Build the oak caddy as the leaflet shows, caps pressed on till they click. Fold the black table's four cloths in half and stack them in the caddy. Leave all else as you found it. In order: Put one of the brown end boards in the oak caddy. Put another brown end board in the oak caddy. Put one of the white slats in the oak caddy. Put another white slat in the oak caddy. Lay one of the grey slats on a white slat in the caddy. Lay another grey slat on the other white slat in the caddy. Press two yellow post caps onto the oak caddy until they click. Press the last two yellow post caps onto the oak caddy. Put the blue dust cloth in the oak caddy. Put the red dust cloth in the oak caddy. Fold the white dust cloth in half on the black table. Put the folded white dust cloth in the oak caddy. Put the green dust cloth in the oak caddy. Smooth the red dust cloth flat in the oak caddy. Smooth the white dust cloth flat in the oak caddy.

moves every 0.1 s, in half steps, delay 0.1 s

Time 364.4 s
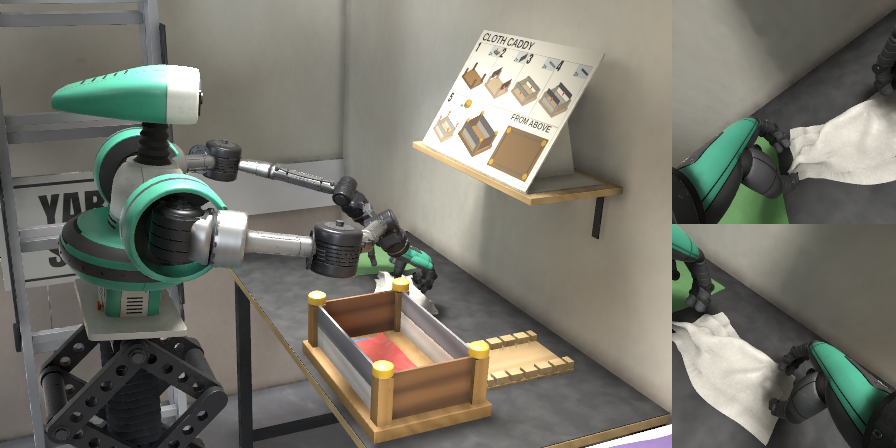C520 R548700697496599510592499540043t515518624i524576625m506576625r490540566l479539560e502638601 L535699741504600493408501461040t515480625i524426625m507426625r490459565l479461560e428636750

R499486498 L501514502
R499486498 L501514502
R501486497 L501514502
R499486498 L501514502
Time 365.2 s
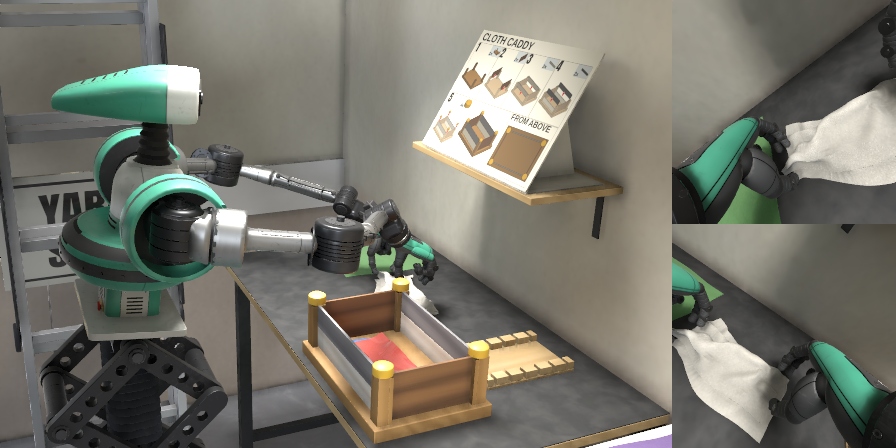C520 R548694697496599510592499540043t515518624i524576625m506576625r490540566l479539560e502635600 L536705742504600494408501460040t515480625i524426625m507426625r490459566l479461560e429639749

R499486498498500501500 L499514498
R499488498 L500510500
R500490500 L500508500
R500492500 L500506500
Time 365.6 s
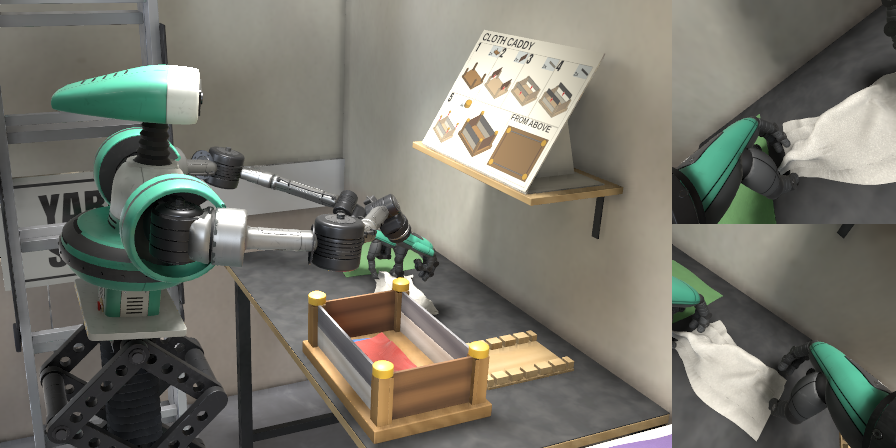C520 R548691696496599510592500540043t515518624i524576625m506576625r490540566l479539560e503634600 L536708742504600494408501460040t515480625i524426625m507426625r490459566l479461560e429641748

L500504500
L500502500
hold
hold
Lt500496500i500503500m500503500
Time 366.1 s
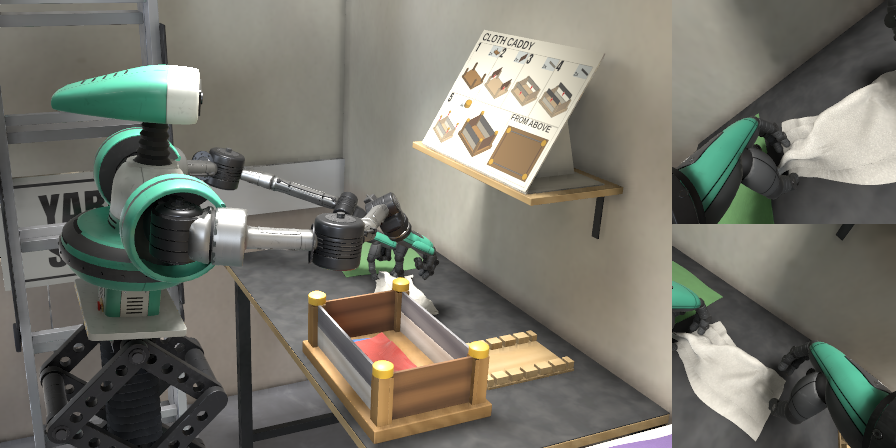C520 R548690696496599510592500540043t515518624i524576625m506576625r490540566l479539560e503634600 L536709742504600494408501460040t515480625i524426625m507426625r490459566l479461560e429641748

Lt500494500i500505500m500505500
Lm500505500
Lt500495500i500505500m500505500
Lt500495500i500505500m500505500
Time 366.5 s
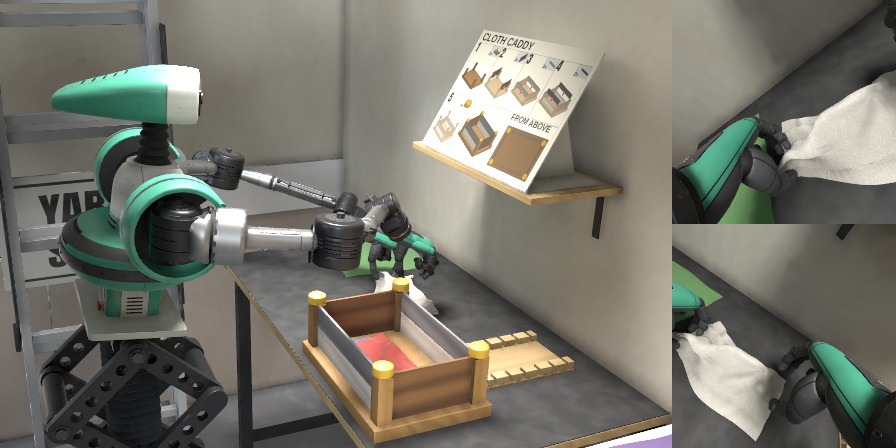C520 R548690696496599510592500540043t515518624i524576625m506576625r490540566l479539560e503634600 L536709742504600494408501460030t515475625i524430625m507431625r490459566l479461560e429641748

Li500505500m500505500
Lt500495500i500505500m500505500
Lt500496500i500505500m500505500
Lt500496500i500505500m500505500
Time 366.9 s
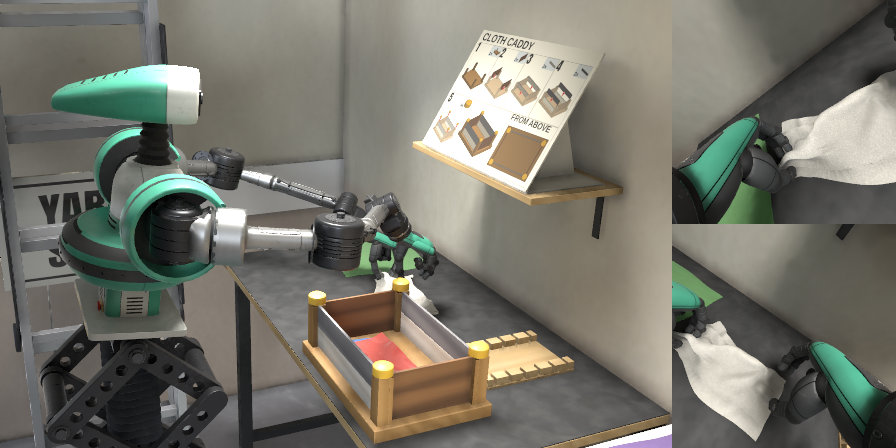C520 R548690696496599510592500540043t515518624i524576625m506576625r490540566l479539560e503634600 L536709742504600494408501460018t515470625i524436625m507437625r490459566l479461560e429641748

Lt500495500i500505500m500505500
Lt500495500i500505500m500505500
Lt500495500i500505500m500505500
Lt500495500i500505500m500505500
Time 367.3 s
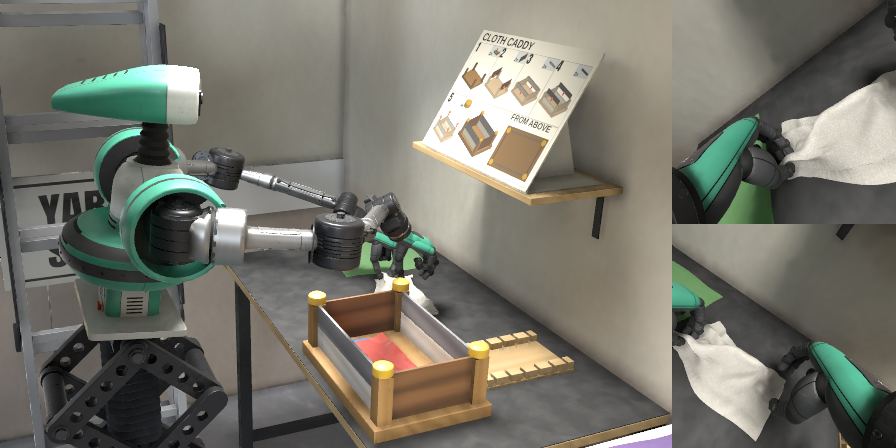C520 R548690696496599510592500540043t515518624i524576625m506576625r490540566l479539560e503634600 L536709742504600494408501460006t515464625i524443626m507443625r490459566l479461560e429641748

Lt500495500i500506500m500506500
Lt500494500i500506500m500506500
Lt500493499i499507499m500507499
Lt500493499m499505499
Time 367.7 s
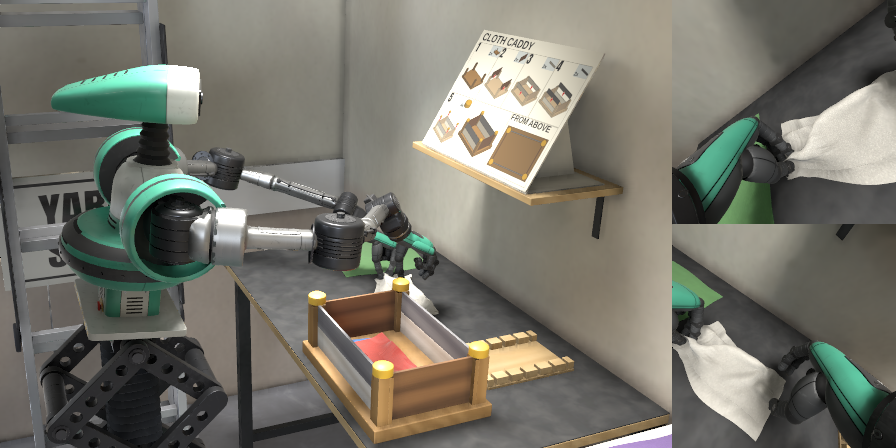C520 R548690696496599510592500540043t515518624i524576625m506576625r490540566l479539560e503634600 L536709742504600494408501460000t515462626i525447626m507447627r490459566l479461560e429641748

Lt502480492i497510496m498511494r500500499l500500499
Lt504465484i495517493m497518490r500500497l501500497
Lt506455474i493522489m497523485
Lr500500497
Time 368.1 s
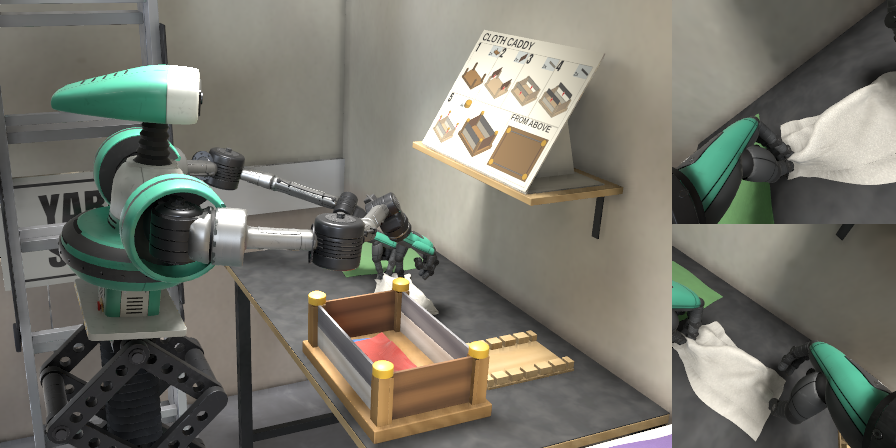C520 R548690696496599510592500540043t515518624i524576625m506576625r490540566l479539560e503634600 L536709742504600494408501460000t514461626i522449626m507449627r490459564l479461558e429641748

Lt507456475r500500497l501500497
hold
Lr500500497
Lr500499497l500500498
Ll500500498
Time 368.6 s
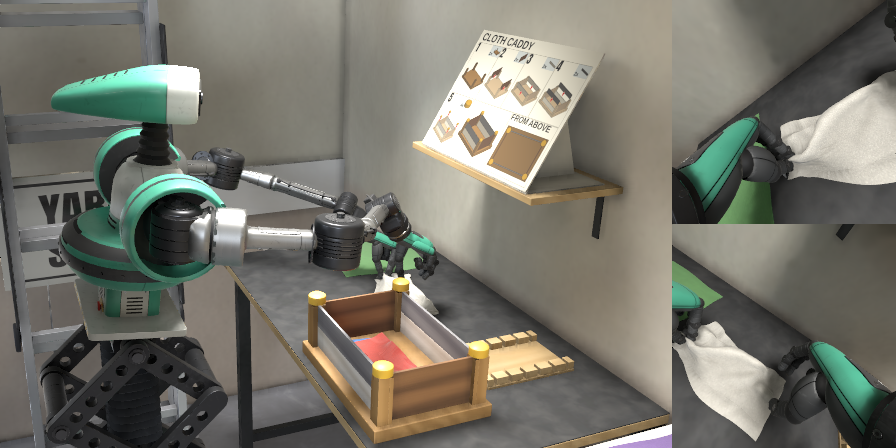C520 R548690696496599510592500540043t515518624i524576625m506576625r490540566l479539560e503634600 L536709742504600494408501460000t514461625i524451625m507449627r490459560l479461555e429641748

Lr500499498l500499498
Lr500499498
Ll500499499
Lr499499499l500499499
Lr499499499
Ll500499499
hold
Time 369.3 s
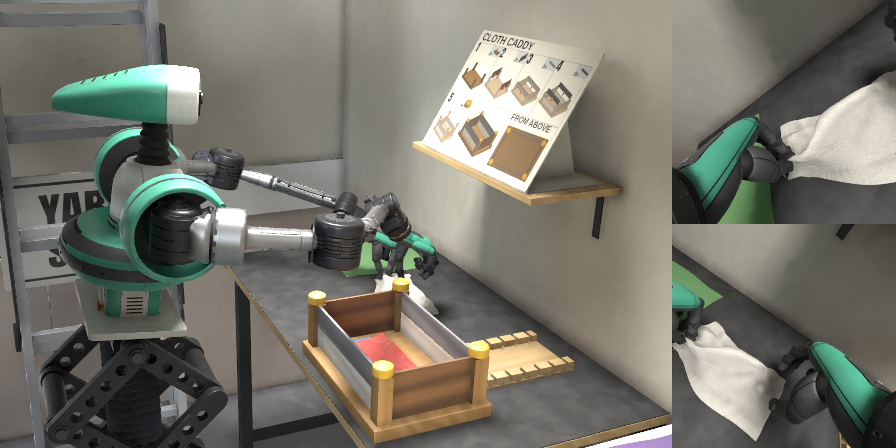C520 R548690696496599510592500540043t515518624i524576625m506576625r490540566l479539560e503634600 L536709742504600494408501460000t514461625i524451625m507449627r490457556l478458551e429641748

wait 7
L500496500
L500490500
L500482500
L502478499
L502474499
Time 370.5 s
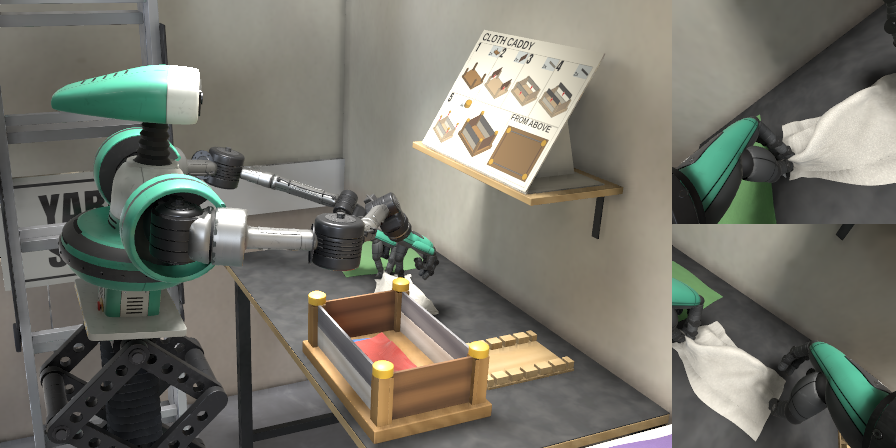C520 R548690696496599510592500540043t515518624i524576625m506576625r490540566l479539560e503634600 L536707742504600494408501460000t514461625i524451625m507449627r490457556l478458551e429640748

L502472499501502502500e499482503
L502472499e499482503
L502472499e501486502
L503472501
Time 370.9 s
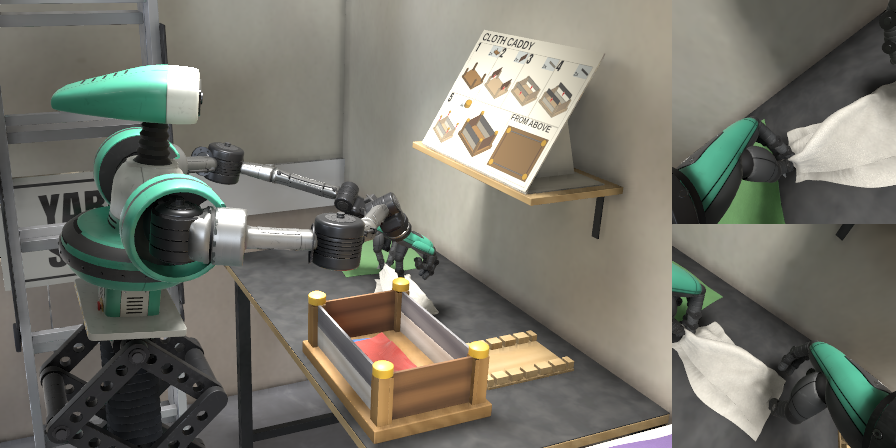C520 R548690696496599510592500540043t515518624i524576625m506576625r490540566l479539560e503634600 L536702742503600494408501461000t514461625i524451625m507449627r490457556l478458551e429637749

L503472501
L502476499
L500480500
L500486500
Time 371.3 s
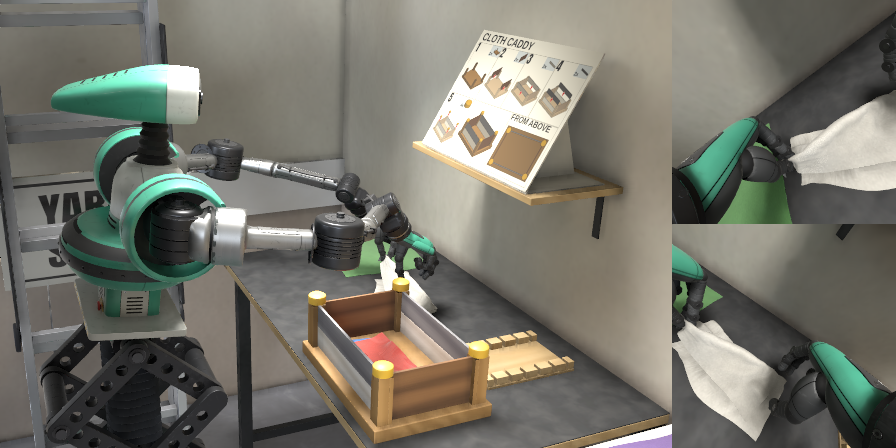C520 R548690696496599510592500540043t515518624i524576625m506576625r490540566l479539560e503634600 L537696742503600494408501461000t514461625i524451625m507449627r490457556l478458551e429635749

L500490500
hold
hold
hold
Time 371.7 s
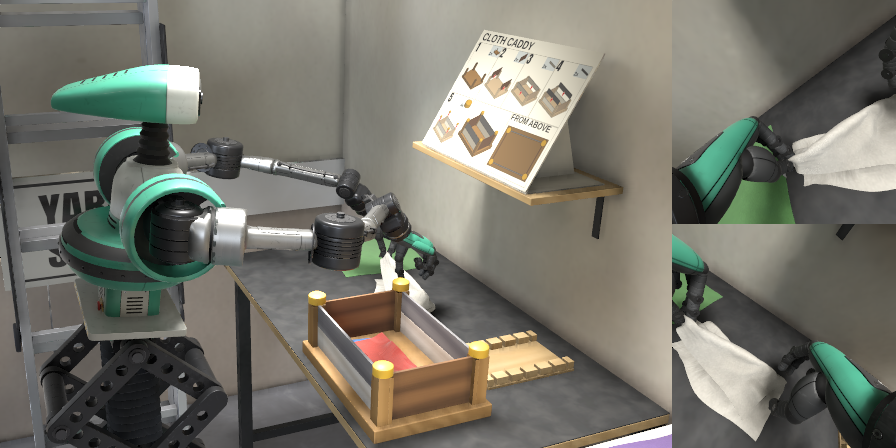C520 R548690696496599510592500540043t515518624i524576625m506576625r490540566l479539560e503634600 L537694742503600494408501461000t514461625i524451625m507449627r490457556l478458551e429635749

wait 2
R498502501500502500500t500495500i500505500m500505500
R497506504500506500500
R495512507502508499500
R494518510502510499500
R492520511502512499500
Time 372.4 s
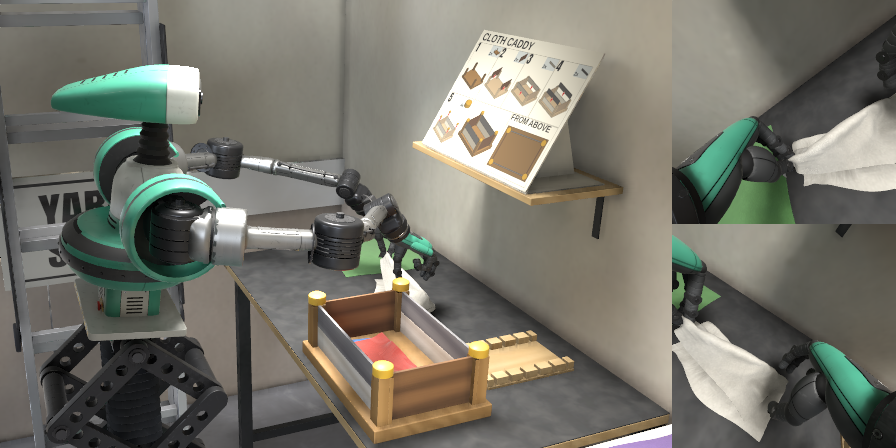C520 R548692697496599510593500536052t515513624i524581625m506581625r490540566l479539560e502634601 L537694742503600494408501461000t514461625i524451625m507449627r490457556l478458551e429635749

R492522511501512497500
R492524514501512497500
R493524513502512499500
R492524511500512500500
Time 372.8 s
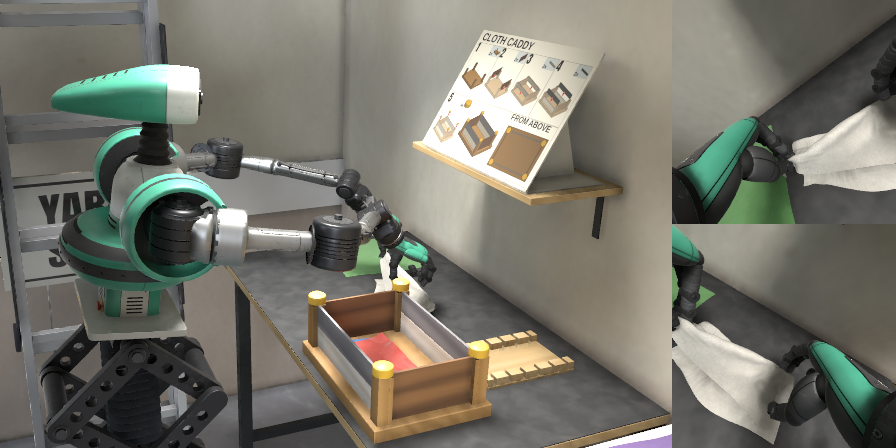C520 R546697700498599511596498528053t515513624i524581625m506581625r490540566l479539560e501637605 L537694742503600494408501461000t514461625i524451625m507449627r490457556l478458551e429635749

R493528508500510500500
R497528506502506499500
R497528504502504499500
R498524501500504500500
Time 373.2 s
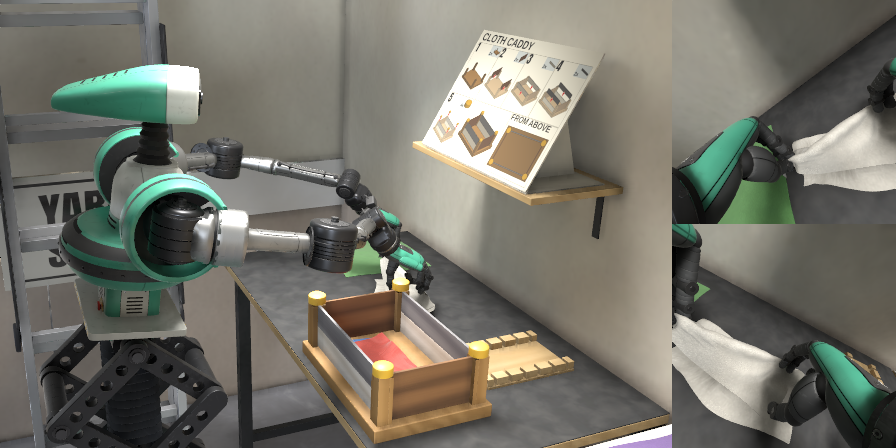C520 R545703702499599512598498521053t515513624i524581625m506581625r490540566l479539560e499639609 L537694742503600494408501461000t514461625i524451625m507449627r490457556l478458551e429635749

R498520501
R498514501
R500508500
R500504500
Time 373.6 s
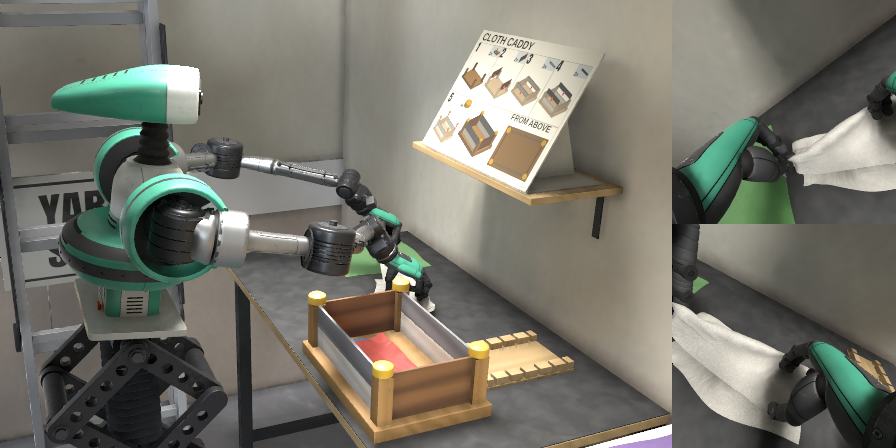C520 R545708703499599512598498519053t515513624i524581625m506581625r490540566l479539560e498642611 L537694742503600494408501461000t514461625i524451625m507449627r490457556l478458551e429635749

hold
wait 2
R500500500
R503502501
R503504501
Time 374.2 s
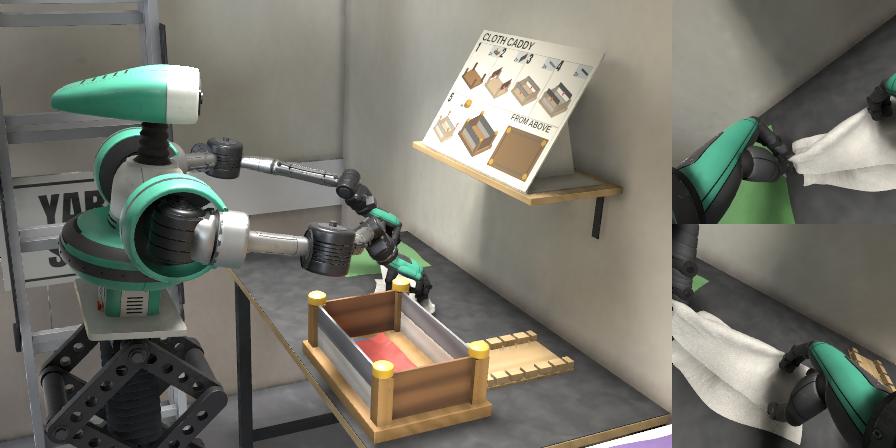C520 R545708703499599512598498519053t515513624i524581625m506581625r490540566l479539560e498642611 L537694742503600494408501461000t514461625i524451625m507449627r490457556l478458551e429635749

R501504502
R500504500
R500504500
R500504500
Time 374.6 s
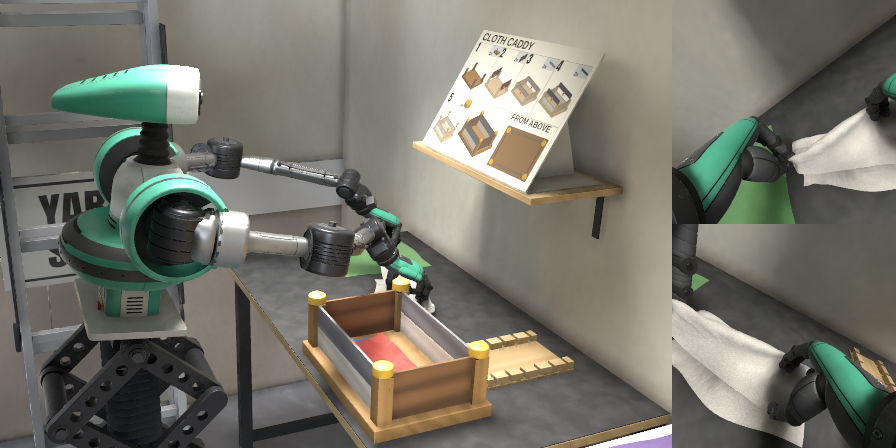C520 R545709703499599512598498519053t515513624i524581625m506581625r490540566l479539560e498642612 L537694742503600494408501461000t514461625i524451625m507449627r490457556l478458551e429635749

R500504500
R500504500
R500504500
R500504500
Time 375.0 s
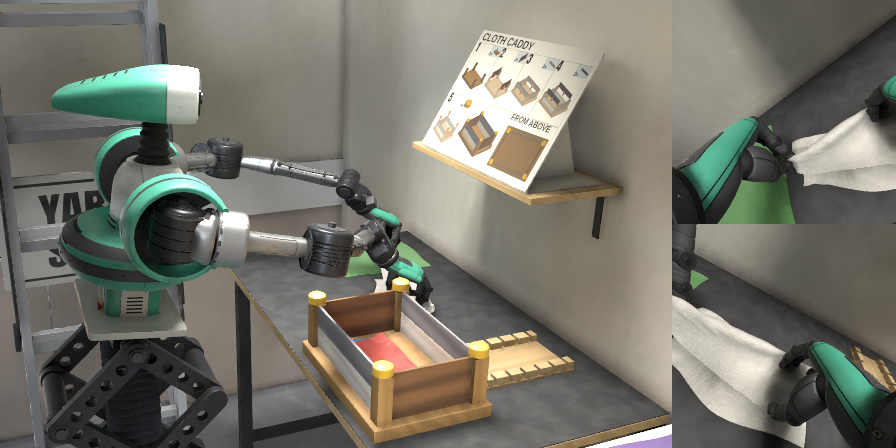C520 R545710703499599512598498519053t515513624i524581625m506581625r490540566l479539560e498643612 L537694742503600494408501461000t514461625i524451625m507449627r490457556l478458551e429635749

R498504501
R498504501
Rt501499500
R500502500
hold
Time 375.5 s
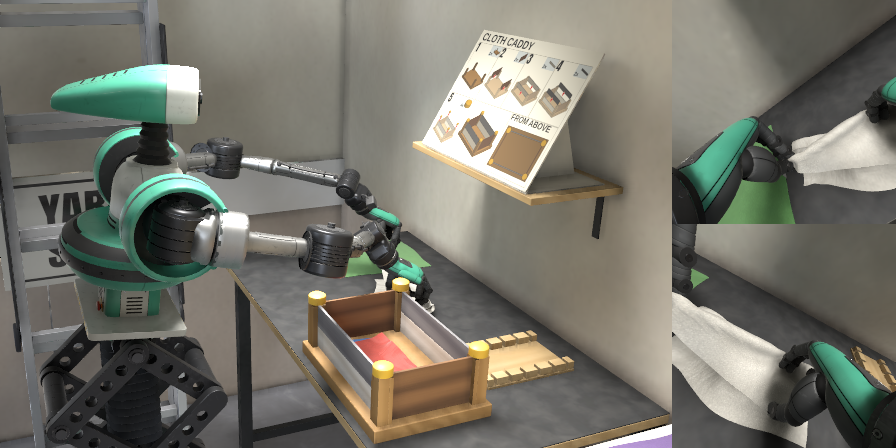C520 R545711703499599512598498519053t515513624i524581625m506582625r490540566l479539560e497643612 L537694742503600494408501461000t514461625i524451625m507449627r490457556l478458551e429635749

hold
Rt501505500i500495500m500495500
R500504500
Ri500495500m500495500
Rt500505500i500495500m500495500
Ri500495500m500495500
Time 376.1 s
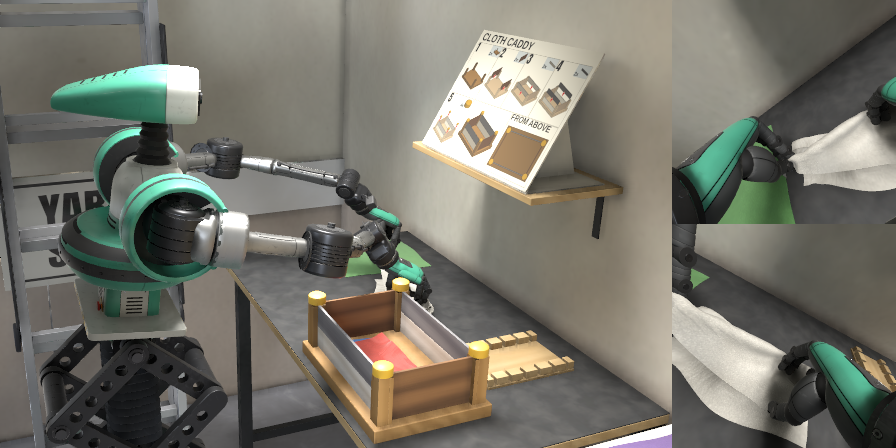C520 R545711703499599512598498519047t515515624i524576625m506577625r490540566l479539560e497643612 L537694742503600494408501461000t514461625i524451625m507449627r490457556l478458551e429635749

Ri500496500m500495500
R500506500t500505500i500496500m500495500
Ri500496500m500495500
Rt501506500i500496500m500495500
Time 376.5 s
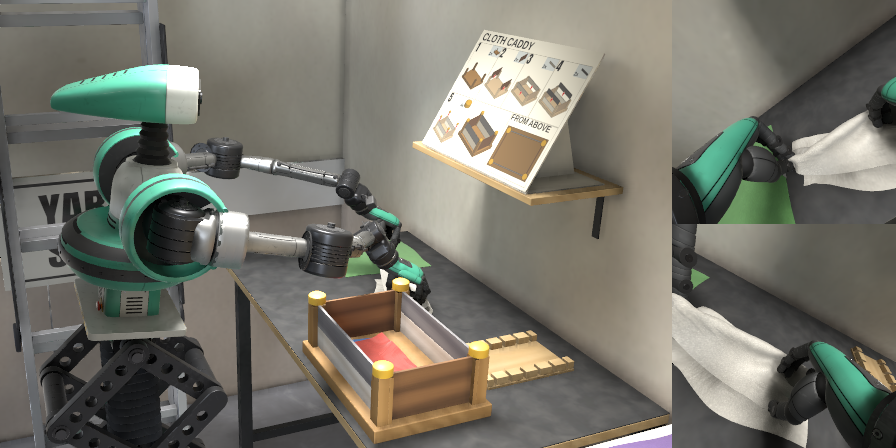C520 R545711703499599512598499519041t514516624i524571625m506572625r490540566l479539560e497643612 L537694742503600494408501461000t514461625i524451625m507449627r490457556l478458551e429635749

R502504499i500496500m500495500
Rt501507500i500496500m500495500
Ri500496500m500495500
R500506500t500507500i500496500m500495500
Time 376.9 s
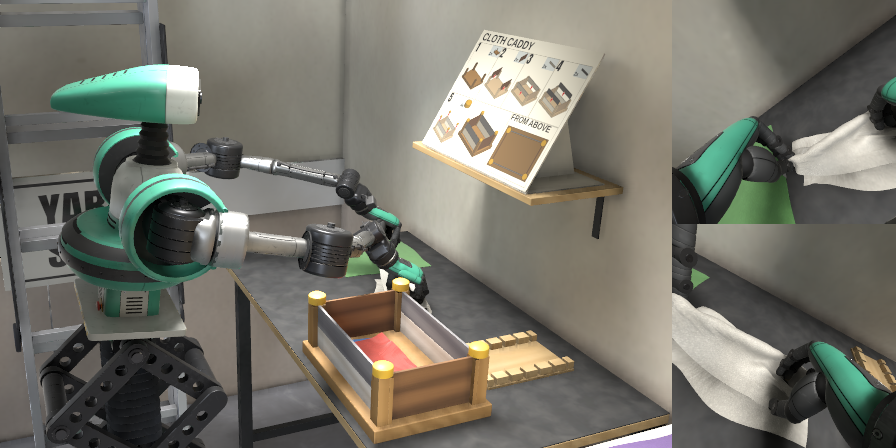C520 R545711703499599512598499519033t515518625i524566625m506567625r490540566l479539560e497643612 L537694742503600494408501461000t514461625i524451625m507449627r490457556l478458551e429635749

Rt500507499i500496500m500495500
R502504499t500508499i500496500m500495500
Rt500503499i500495500m500495500
Ri500495500m500495500
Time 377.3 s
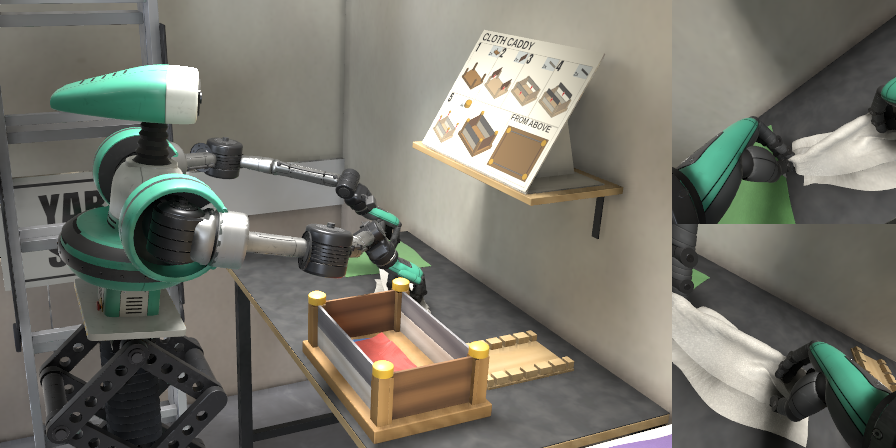C520 R545711703499599512598499519022t515523624i524561625m506561625r490540566l479539560e497643612 L537694742503600494408501461000t514461625i524451625m507449627r490457556l478458551e429635749

R499506498i500495500m500495500
Ri500495500m500495500
Ri500495500m500495500
Ri500495500m500495500
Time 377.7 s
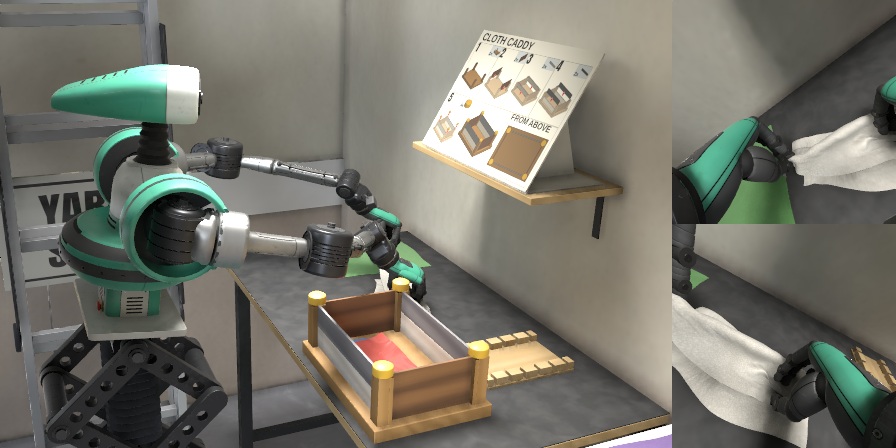C520 R546711703500599512598498519016t515524624i524555626m507556625r490540566l479539560e497643612 L537694742503600494408501461000t514461625i524451625m507449627r490457556l478458551e429635749

Ri500495499m500497500
Rt500501500i500496499m499500500
Rt501517497i498493497m499493497r500500498l500500499
Rt503531490i496488494m498487493r500500497l500500497
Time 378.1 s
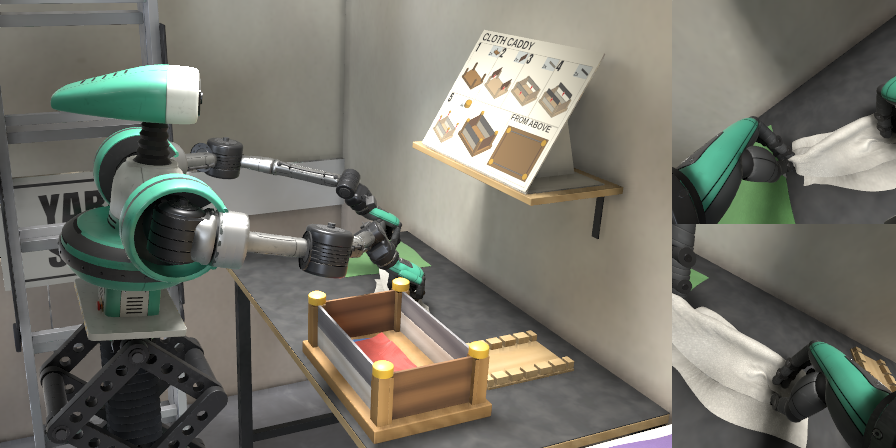C520 R546711703500599512598498519011t515524624i524549625m507553625r490540566l479539560e497643612 L537694742503600494408501461000t514461625i524451625m507449627r490457556l478458551e429635749

Rt505539482i494484491m498482489l501500497
Rt504533484i494485492m500485491r500500497
R500504500i494485493r500500497l501501498
Rt503532484i493484492m499486492l501501498
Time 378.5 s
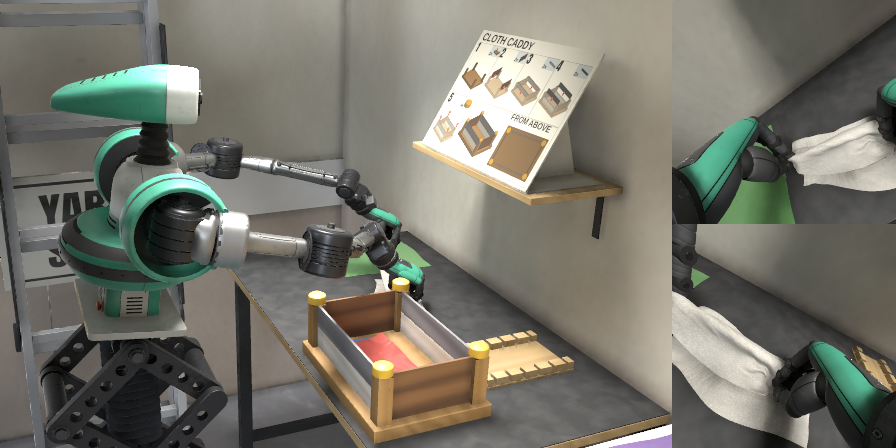C520 R545711703499599512598498519000t516536622i524546624m505546622r490540563l479539557e497643612 L537694742503600494408501461000t514461625i524451625m507449627r490457556l478458551e429635749

Rt503531484i493482491m499485492r500500497l500500498
Rt503532483m498484491l500500498
Rt503533483r500501497l500500498
Rl500501498
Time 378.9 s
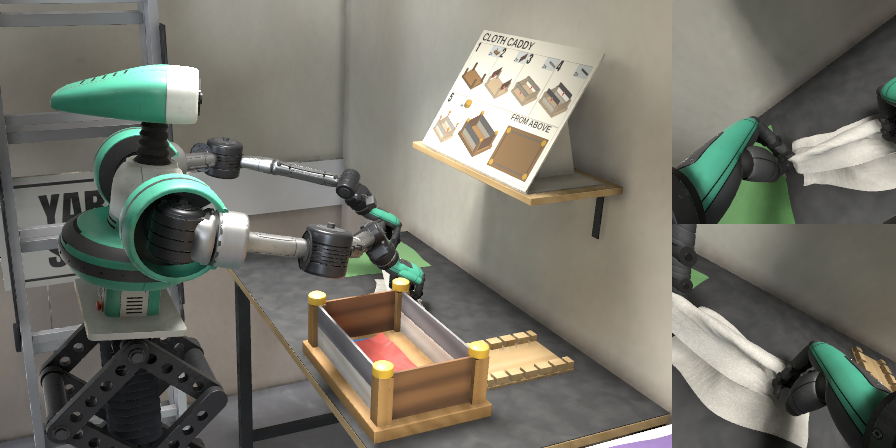C520 R546711703499599512598498519000t517538622i523544623m506544623r490540560l479540554e497643612 L537694742503600494408501461000t514461625i524451625m507449627r490457556l478458551e429635749

Ri494484491r500501498l500501498
Rt503533483
Rr499501499l500501499
R500506500r499501499l500501499
hold
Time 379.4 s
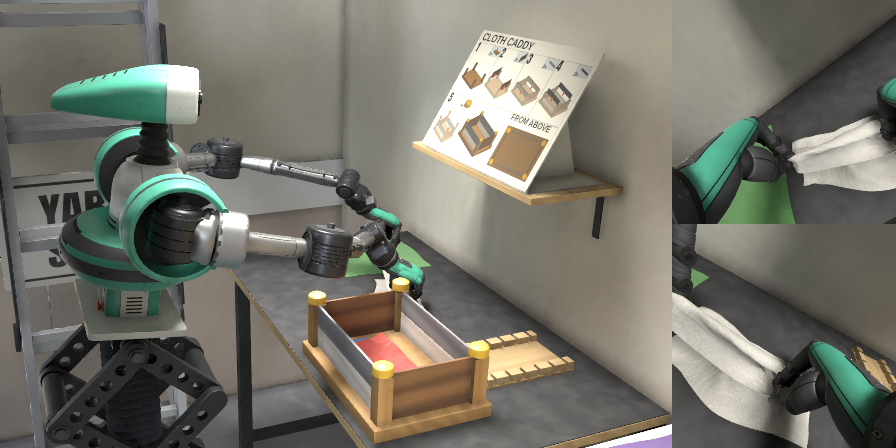C520 R545711703499599512598498519000t517539622i523545624m506544623r490542557l478542551e497643612 L537694742503600494408501461000t514461625i524451625m507449627r490457556l478458551e429635749

Rr500501499
hold
Rr500501499
hold
hold
R499504498
Rt503533482
R500506500
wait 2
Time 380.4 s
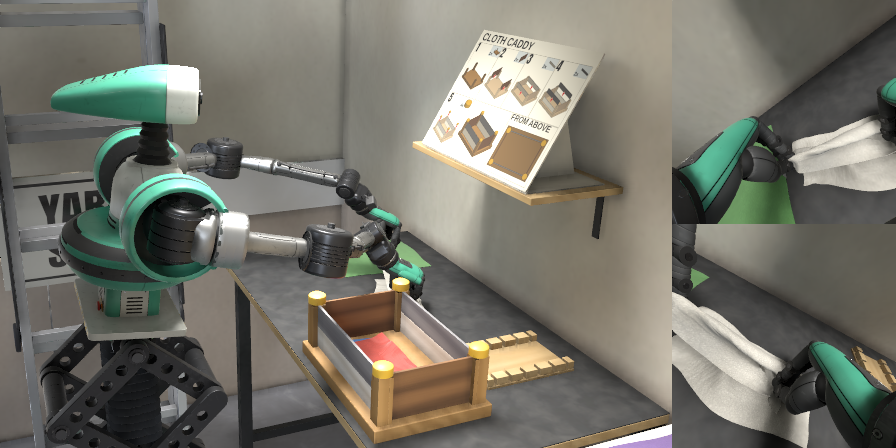C520 R545711703499599512598498519000t517539622i523546624m506544624r490543556l478542551e497643612 L537694742503600494408501461000t514461625i524451625m507449627r490457556l478458551e429635749

hold
hold
hold
R500504500
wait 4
R500502500
R500498500 L500498500
R500490500500498500500 L500494500499502498500
R501484497500496500500 L500492500
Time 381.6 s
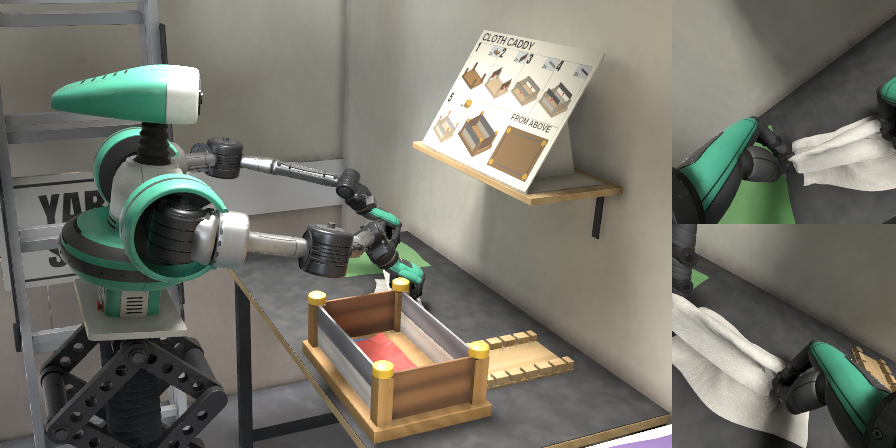C520 R545711703499599512598498519000t518539622i523546624m506544624r490543556l478542551e497643612 L537694742503600494408501461000t514461625i524451625m507449627r490457556l478458551e429635749

R501480497500496500500 L500492500500502500500
R502476499500496500500 L500490500500504500500
R500476500500494500500 L500488500
R500476500 L500486500
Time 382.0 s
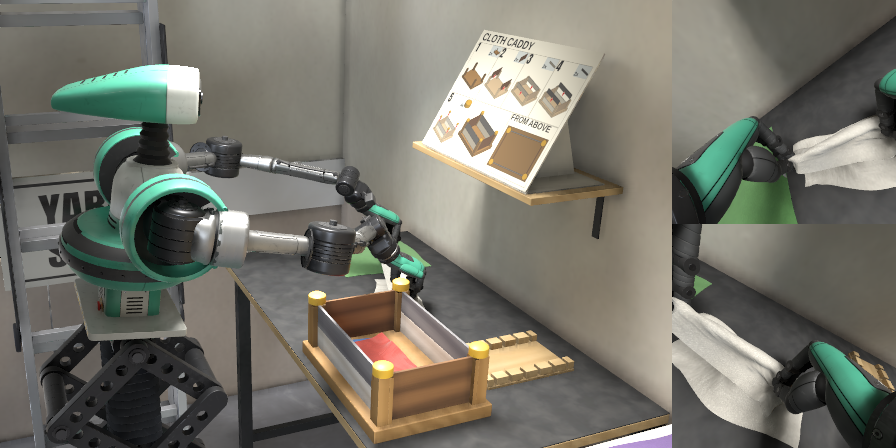C520 R546706703499599512597498522000t518540622i524546624m506544623r490543556l478542551e499641611 L537692742504600494407501464000t514461625i524451625m507449627r490457556l478458551e429634750

R502476499500496500500 L499486498
R503476498500496500500 L499484498500502500500
R502478499500496500500 L499484498
R502478499500496500500 L500484500
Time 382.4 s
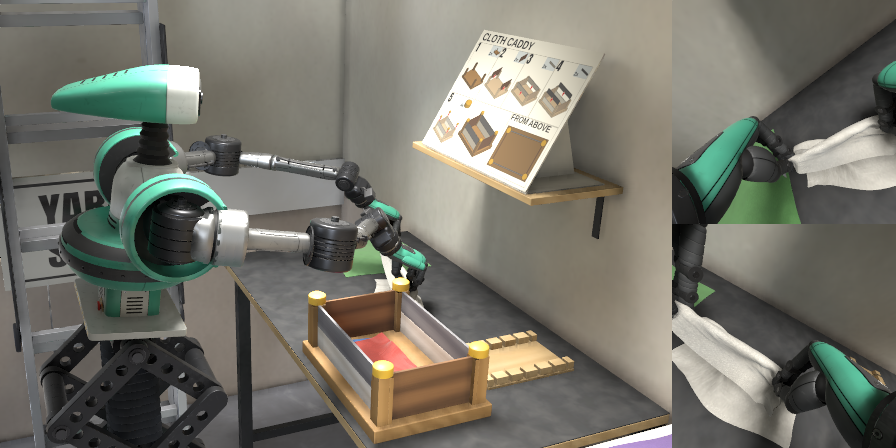C520 R546701703499599512597498526000t518540622i524547624m506544623r490543556l478542551e500639609 L537689742504600494407501464000t514461625i524451625m507449627r490457556l478458551e428633750

R502476499 L500482500500502500500
R502476499498498501500 L499480498
R502480499498496501500 L499482498
R502484499 L500484500
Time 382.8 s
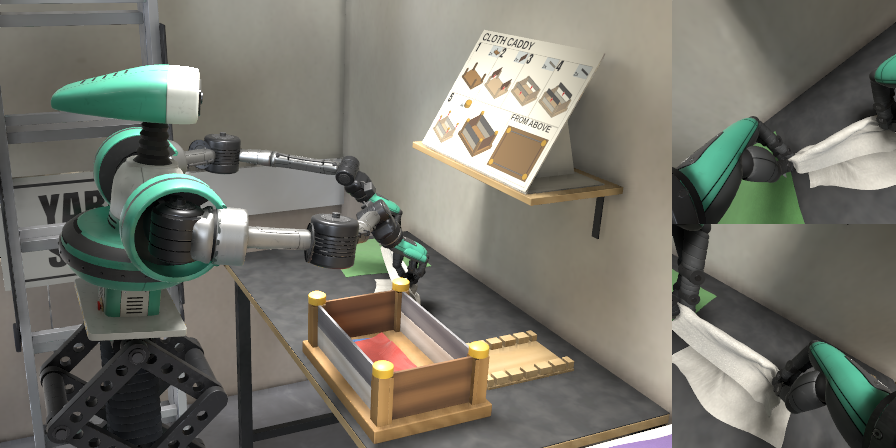C520 R547697703498599511596499528000t518540622i524547625m506544623r490543556l478542551e500637608 L537685741504600494406501465000t514461625i524451625m507449627r490457556l478458551e428632750

R502488499 L500488500
R502492499 L499492498
hold
hold
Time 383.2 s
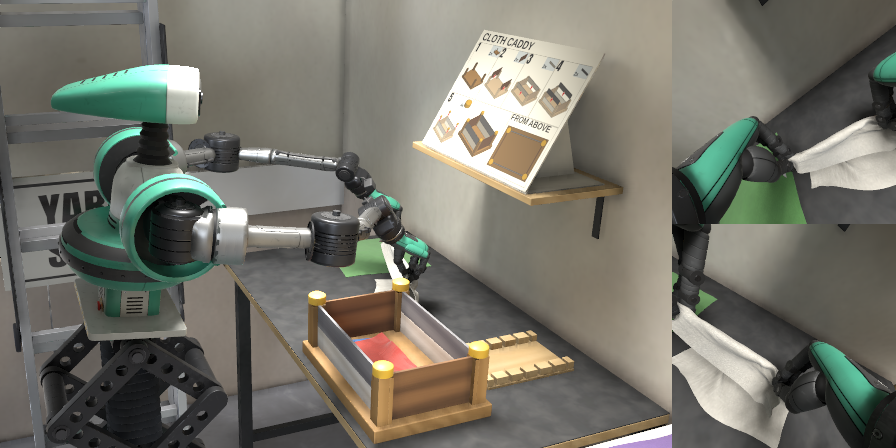C520 R547694703498599511596499529000t518540622i524547625m506544623r490543556l478542551e501635608 L537683741504600494406501465000t514461625i524451625m507449627r490457556l478458551e428631751

Rt502531483
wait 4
L499500498
hold
hold
hold
R500494500 L500494500
R500488500502498499500 L500488500
R500478500 L499480498
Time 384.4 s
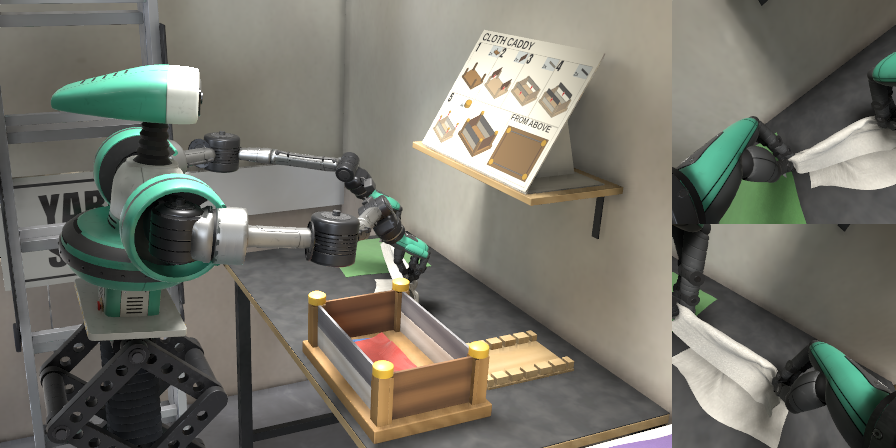C520 R547694703498599511596499529000t518541622i524547625m506544623r490543556l478542551e501635608 L537683741504600494406501465000t514461625i524451625m507449627r490457556l478458551e428631751

R501472497500498500500 L499474498e501482502
R501468497 L499468498
R502466499501498502500 L499466498499498503500
R502464499501496502500 L499466498
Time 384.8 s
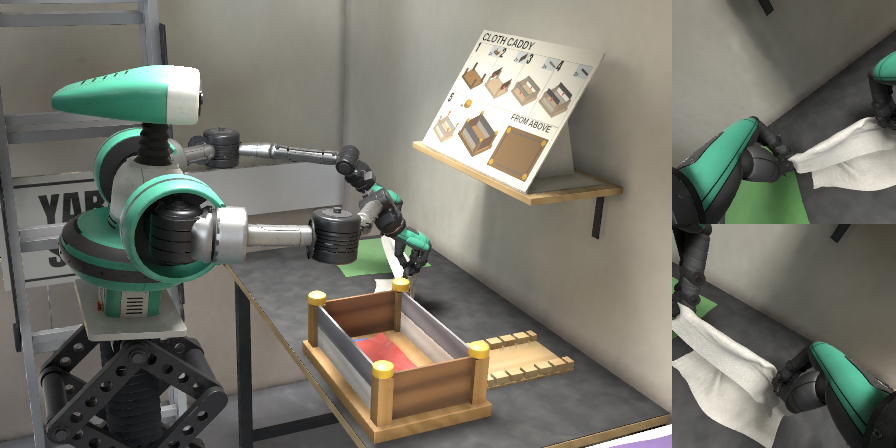C520 R547689702498599512595498530000t518541622i524547625m506544623r490543556l478542551e501633606 L537677741504600494406501465000t514461625i524451625m507449627r490457556l478458551e428628751

R501464497 L499466498
R501464497500498500500 L499466498
R501466497500498500500 L497466499500498500500
R502466499500498500500 L496466497
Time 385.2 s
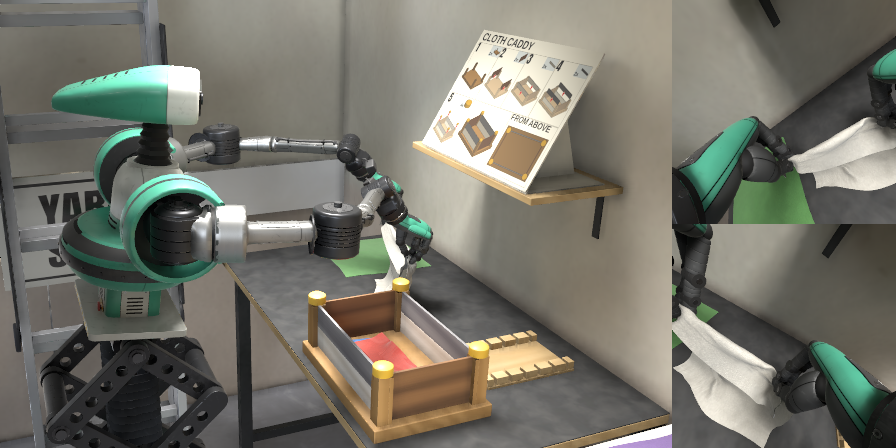C520 R548681702497599512595499532000t518541622i524547625m506544623r490543556l478542551e502630605 L536670740503600493406500465000t514461625i524451625m507449627r490457556l478458551e428625751

R500464500500498500500 L498466497
R499464498500498500500 L498466497
R501466497500498500500 L498466497500498500500
R501464497500498500500 L498466497
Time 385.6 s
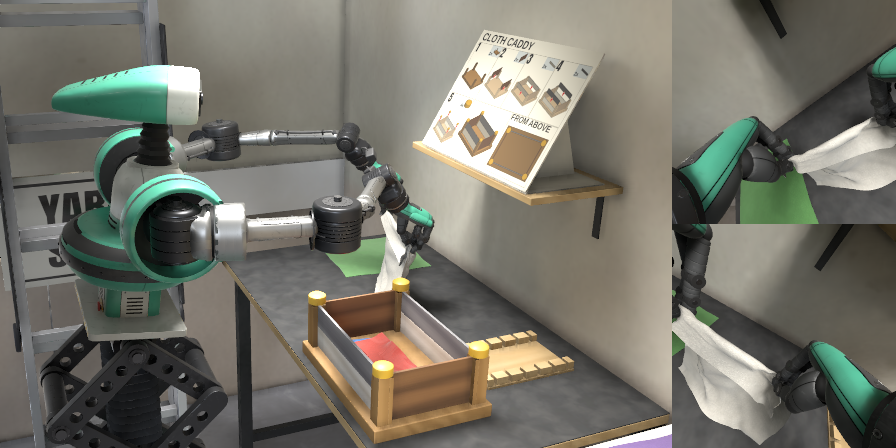C520 R548674702497599512594499533000t518541622i524547625m506544623r490543556l478542551e502626604 L536663740503600493407500464000t514461625i524451625m507449627r490457556l478458551e428623751

R501464497500498500500 L498466497
R501464497500498500500 L496466497
R502466499500498500500 L496466497500498500500e499480498
R502466499500498500500 L495464496
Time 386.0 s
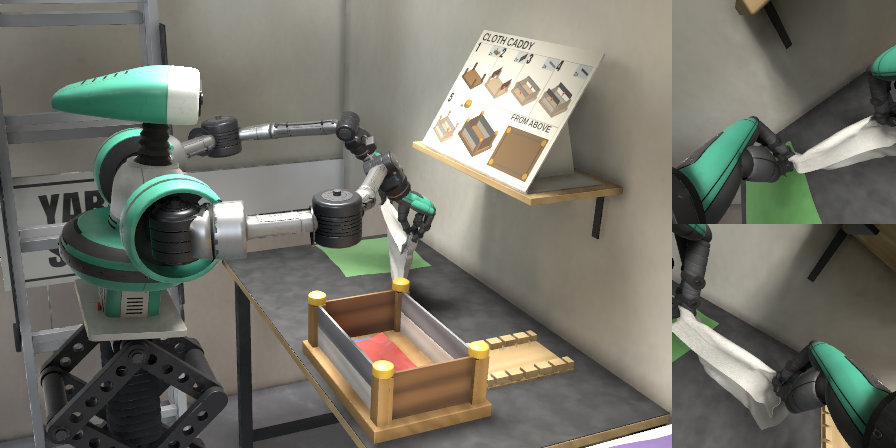C520 R548666701497599512594499535000t518541622i524547625m506544623r490543556l478542551e502623604 L535656739503600493407500463000t514461625i524451625m507449627r490457556l478458551e428620750

R499466498500498500500 L497466495
R501470497500498500500 L498472497
R501476497500498500500 L496476497500498500500
R501482497 L497482499
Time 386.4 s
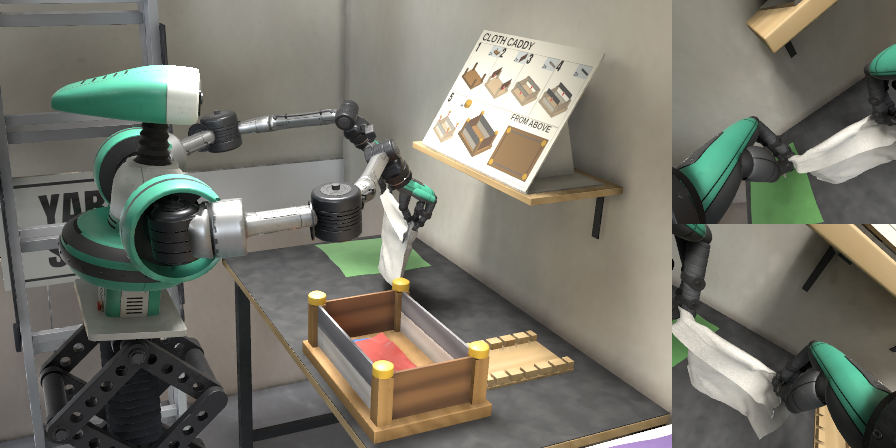C520 R548659701497599512593498536000t518541622i524547625m506544623r490543556l478542551e502620604 L535649739503600494407500462000t514461625i524451625m507449627r490457556l478458551e428617750

R500488500 L500488500
R500494500 L499494498
hold
R500498500
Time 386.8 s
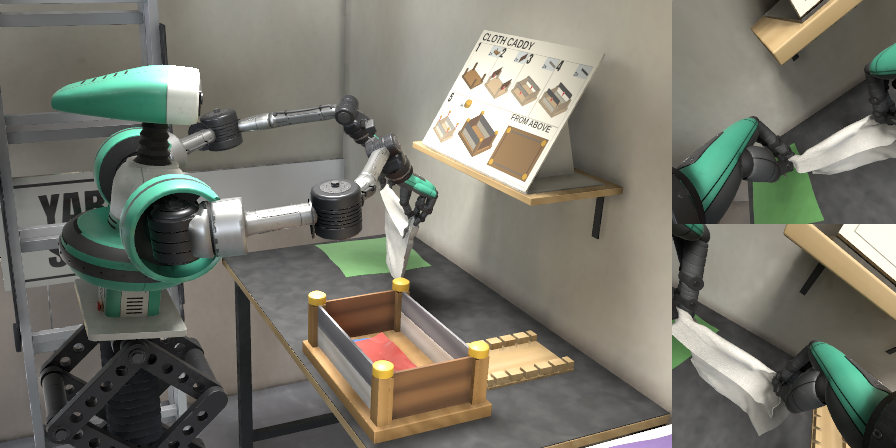C520 R548656701497599512593499537000t518541622i524547625m506544623r490543556l478542551e502619604 L534646738503600494408500461000t514461625i524451625m507449627r490457556l478458551e429616750

hold
hold
hold
hold
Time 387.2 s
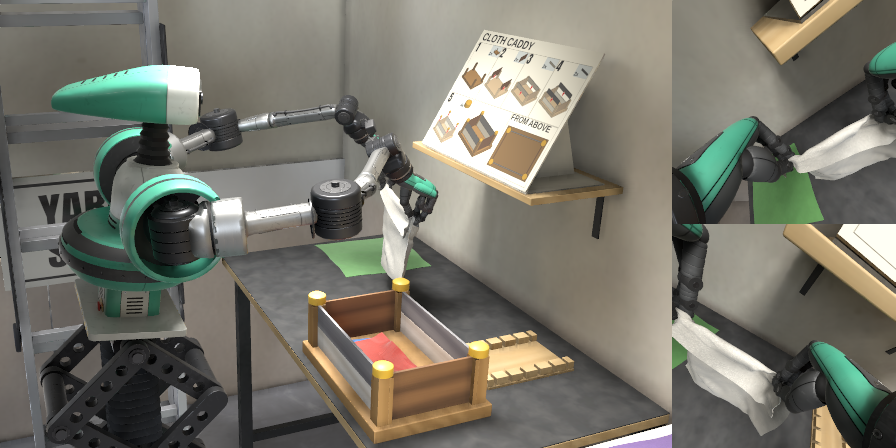C520 R549656701497599512593498537000t518541622i524547625m506544623r490543556l478542551e502619604 L534646738503600494408500461000t514461625i524451625m507449627r490457556l478458551e429616750

hold
hold
hold
hold
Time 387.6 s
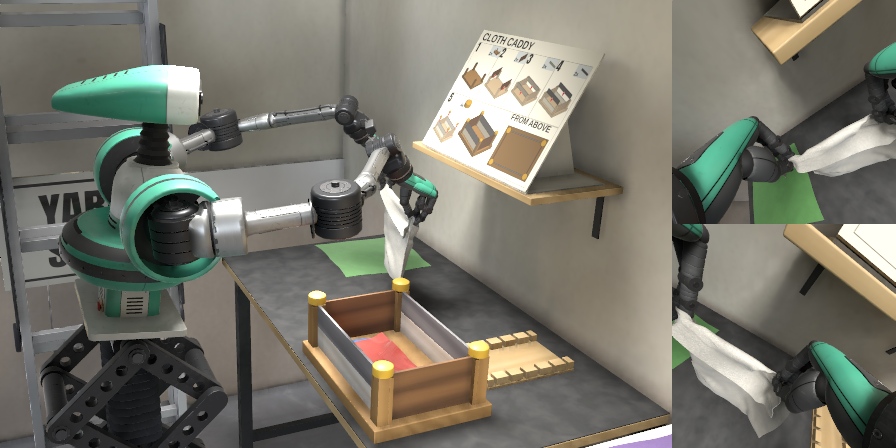C520 R549656701497599512593498537000t518541622i524547625m506544623r490543556l478542551e502619604 L534646738503600494408500461000t514461625i524451625m507449627r490457556l478458551e429616750

hold
hold
hold
hold
